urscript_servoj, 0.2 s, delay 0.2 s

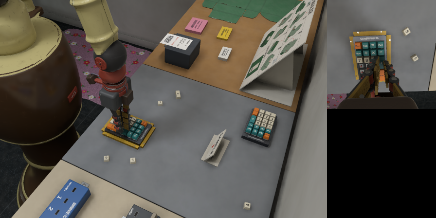R joints 13 10 49 106 0 15 -3, 421 -91 53, 0 0 -100, -17 -98 0, 10. Torso joints 290. Base. Camera 708 -622 779, -18 65 -74, 96 27 0
servoj([0.2307, 0.1760, 0.8555, 1.8510, -0.0025, 0.2600, -0.0525])
rq_move(236)
set_torso([0.290])
set_base([0.000, 0.000, 0.0000])

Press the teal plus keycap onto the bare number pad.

servoj([0.2310, 0.1837, 0.8588, 1.8465, -0.0023, 0.2541, -0.0529])
rq_move(242)
